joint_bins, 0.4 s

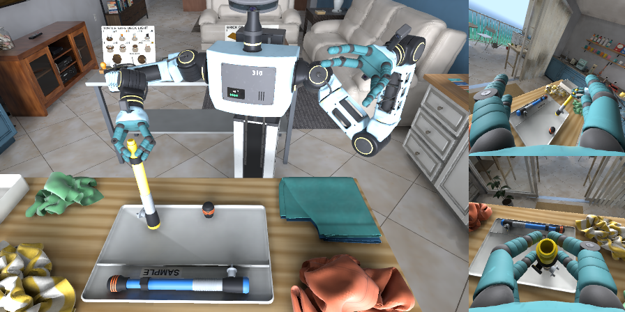R joints 60 71 -45 126 -113 63 -60, 538 -215 311, 72 31 -62, 39 -92 0, 7, tips 19 -14 128, 19 9 127, -19 22 130, -19 -22 130. L joints 33 43 38 130 -87 87 -65, 406 294 531, 79 -61 -7, -54 -74 39, 112, tips 19 66 131, 19 -66 131, -19 -66 131, -19 66 131. Torso joints 702. Base. Camera 1033 208 765, -76 -22 -61, -27 96 -1

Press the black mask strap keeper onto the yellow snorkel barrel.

129 125 126 125 129 133 126 15 128 128 128 128 128 128 128 128 128 128 128 128 128 128 128 128 128 128 128 255 128 128 128 128 128 128 128 128 128 128 128 128 128 128 128 128
